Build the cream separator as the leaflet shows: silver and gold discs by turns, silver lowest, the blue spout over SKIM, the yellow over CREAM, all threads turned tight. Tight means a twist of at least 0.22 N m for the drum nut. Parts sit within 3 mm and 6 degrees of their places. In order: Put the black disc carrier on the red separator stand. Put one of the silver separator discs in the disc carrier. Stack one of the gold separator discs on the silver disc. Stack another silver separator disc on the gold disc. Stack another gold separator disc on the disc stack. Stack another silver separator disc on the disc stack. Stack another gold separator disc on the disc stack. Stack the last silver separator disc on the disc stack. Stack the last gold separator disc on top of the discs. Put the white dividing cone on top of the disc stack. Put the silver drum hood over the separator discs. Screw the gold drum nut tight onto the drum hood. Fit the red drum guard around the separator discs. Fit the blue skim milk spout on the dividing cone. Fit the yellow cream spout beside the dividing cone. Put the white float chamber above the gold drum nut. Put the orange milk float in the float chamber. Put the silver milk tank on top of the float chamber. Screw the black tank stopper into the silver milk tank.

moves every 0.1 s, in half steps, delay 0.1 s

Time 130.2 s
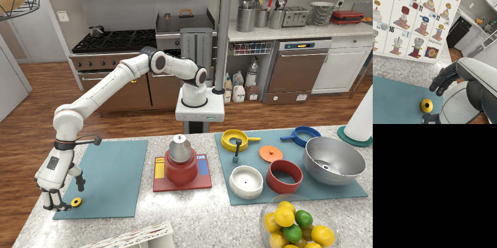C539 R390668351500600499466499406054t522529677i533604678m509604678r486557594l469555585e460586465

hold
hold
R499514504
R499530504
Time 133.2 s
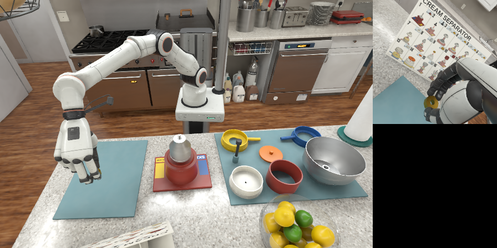C539 R421640362499600498530499405026t522542676i534589678m509590677r486560580l469559573e470569475

R605444538503452495500
R607446538503452495500
R605450540503452495500
R609454540503450495500
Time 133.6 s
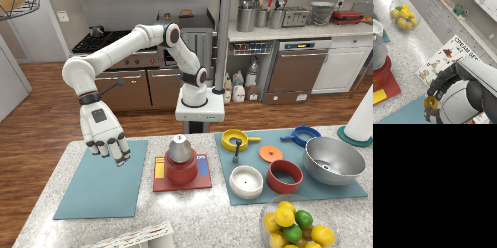C539 R444628370500600498562499422026t522542676i534589678m509590677r486560580l469559573e477562480

R609458540504448497500
R611462539504448497500
R609466540504448497500
R607470540506446497500
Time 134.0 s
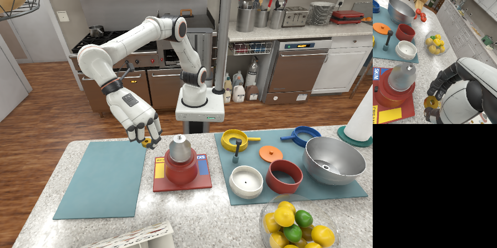C539 R467620378499600497588499452025t522542676i534589678m509590677r486560580l469559573e485558482

R601480537506446497500t502516495r500501499
R592488532503446495500
R571500527506452497500
R543512518506464497500
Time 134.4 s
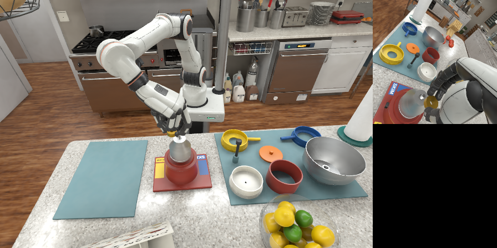C539 R485617384500600498599500486025t522543676i534589678m509590677r486561579l469559572e489557482

R522514509504478497500
R507506505504490497500
hold
hold
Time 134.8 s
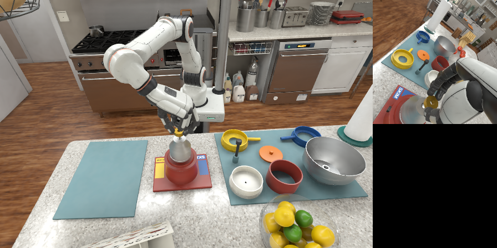C539 R489619386501600500600499500025t522543676i534589678m509590677r486561579l469559572e491559478

hold
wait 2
R498500502
hold
R499498504
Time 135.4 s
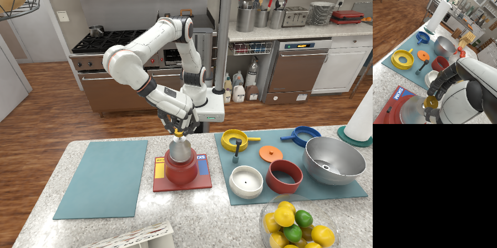C539 R489620386501600501600499500025t522542676i534589678m509590677r486561579l469559572e490559478

hold
hold
R501508504500500502500
R501520506
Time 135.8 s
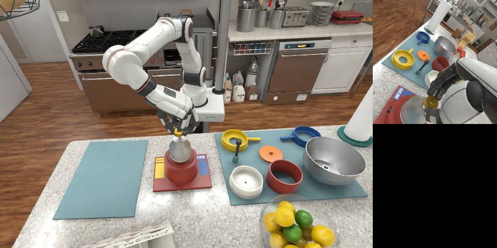C539 R489620386501600500600499500025t522542676i534589678m509590677r486561579l469559572e491559478

R501522506
R501518504
R499510504500508500500
R498502502500520500500
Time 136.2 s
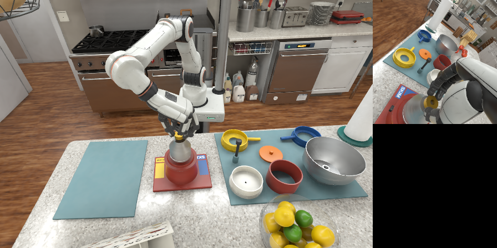C539 R489625387500600501600500499025t522542676i534588678m509590677r486561579l469559572e491559479

R499498504498532500500
R499498504498542502500
R499498504498552502500
R499498504498558500500t504516495i498491497
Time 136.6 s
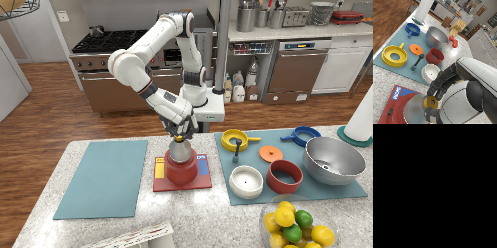C539 R489625387500600501597500478025t521542676i534588678m509590677r486561579l469559572e492555485

R499498504498560500500
R499498504498558500500
R499498506498558500500
R499498506498558502500
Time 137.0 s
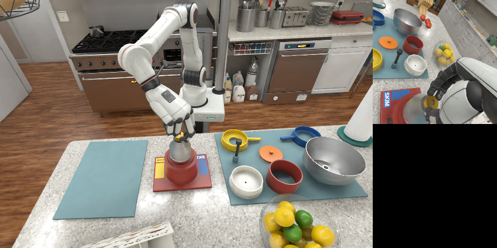C539 R489625387501600502578500438025t522542676i534588678m509590677r486561579l469559572e497549498

R501498506498552502500
R501498506496544503500
R499498506498530502500
R501498506498518502500
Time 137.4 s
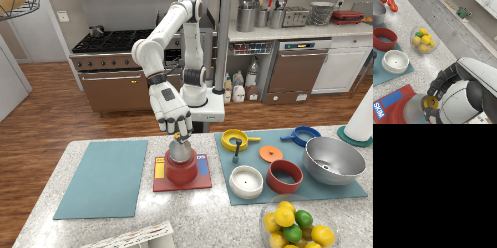C539 R489625387501600501548500412025t522543676i534589678m509590677r486561579l469559572e502546510

hold
hold
R499498504500502500500
hold
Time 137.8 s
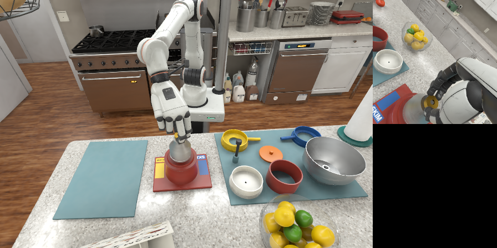C539 R489625387501600500541500409025t522543675i534589678m509590677r486561579l469559572e503546512

hold
R502494502t502512497i498493498m500494498
R506492499498500500500t501504499i499498499m500498499
R506496499t500499500i500501500m500501500
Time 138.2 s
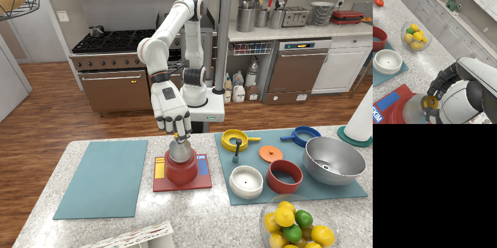C539 R489625387501600500540499409026t523542676i534589678m509590677r486561579l469559572e503546512

R510500496i501502500m500502500
R525502492t501500499i501503500m500502500
R540502486t501501499i500503500m500503500
R543502475t502500499i500507500m500506500r500499502l500499502
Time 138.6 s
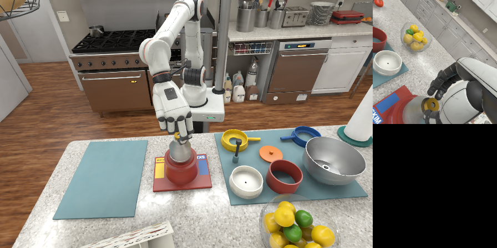C539 R493625386501600499540499409036t521534676i535591678m509592677r486561579l469559572e504546512

R533500465t500501499i499507500m500506500r500496504l501497504
R512498458t498500500r500498508l501498507
R493500457r500499506l501499505
R474500466t495500501r500500504
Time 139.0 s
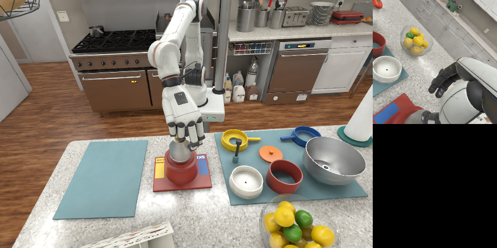C539 R499625379501600500540499408043t525533676i534598678m509598677r486557585l470556577e503547507

R458500480t492500500r500500503l500500502
R452500501t491497500r500500503l500500502
R455500521t492493501r500500503l500500502
R468502539t496489502r500500503l500500502
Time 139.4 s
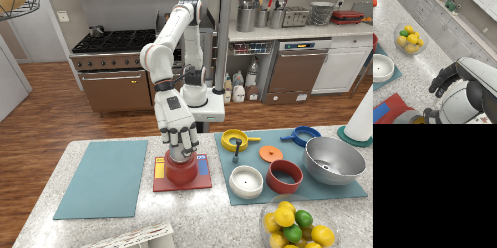C539 R491625374501600499540499408036t519542675i534599678m509599677r486558590l469556581e501548502

R485502549t500487502m500501500r500500503l500500502
R507502547t504488502l501500502
R524500539t506493501
R536498523t506498501l501499501
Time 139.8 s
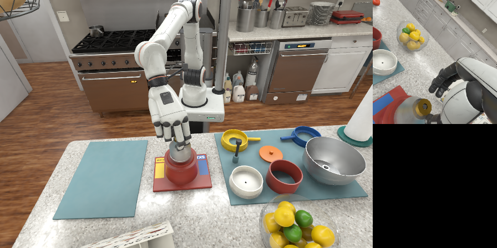C539 R488625382501600498540498409049t516529677i534599678m509599677r486558593l469556584e502546509

R541498504t504501500
R536500484t502506499
R528500469t500507499
R510500460t499507499
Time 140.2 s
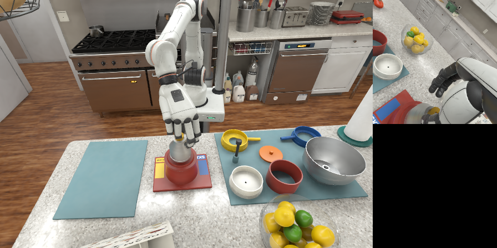C539 R498625382501600499540499408049t523528677i534599678m509599677r486558594l470555585e503546509

R494498459t498508499
R473498468t496507499
R458500480
R454500501t495499500
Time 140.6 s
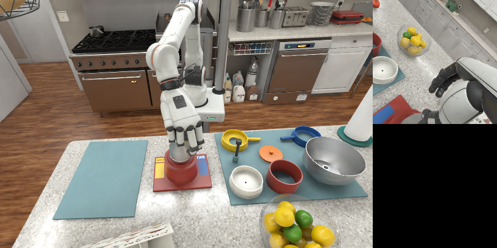C539 R497625375501600500540499408040t524538676i534599678m509600677r486558594l470555585e502547503

R457500521t496495501
R468500539t497492501
R483502549t499488502
R505502548t503486503
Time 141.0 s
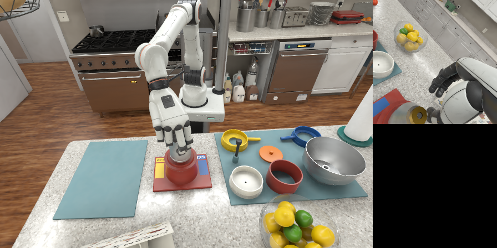C539 R488625378501600499540498409035t515543674i534599678m509600677r486558594l470555585e501547506

R525502541t507488503
R538500524t509494501
R543500505t508500500
R538498484t503504499
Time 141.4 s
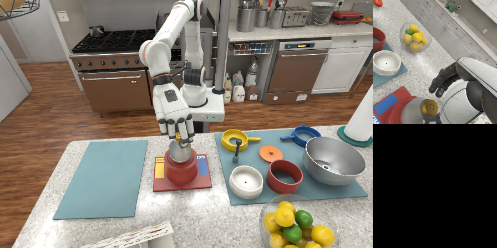C539 R492626385501600498540498409050t520528678i534599678m509600677r486558594l470555585e503546512

R528498469t500505499
R510500462t498505499
R494500459t497505500
R475500468t496504500
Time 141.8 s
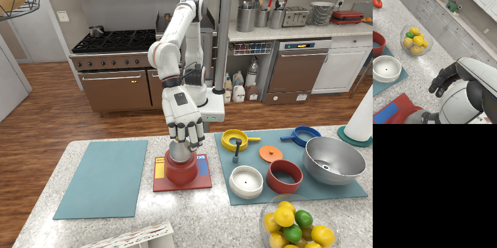C539 R499626379501600499540499408047t524531677i534599678m509600677r486558594l470555585e503547507

R458500480t494502500
R452500503t493499500
R455500521t494495500
R468500539t496491501
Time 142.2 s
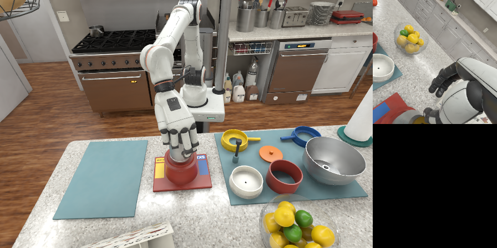C539 R492626374501600499540499408036t522542675i534599678m509600677r486558594l470555585e501548502

R483502549t499488502
R506502550t503487502
R521500543t507490502
R515498534t508496501
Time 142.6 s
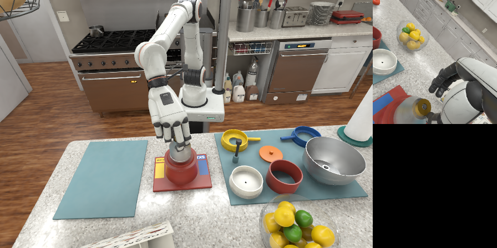C539 R489626383501600498540498409048t515530676i534599678m509600677r486558594l470555585e503546510

R500498524t506500501
R494498513t502504500
Rt500505499
hold
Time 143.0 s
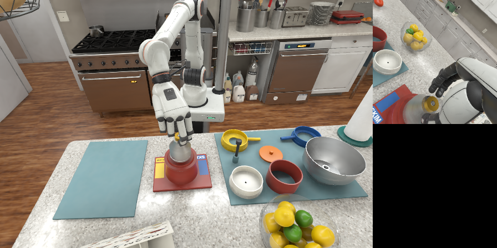C539 R490626387501600498540498409049t522529678i534599678m509600677r486558594l470555585e503546513

hold
R502500498t499501500
R507500493
R523500490
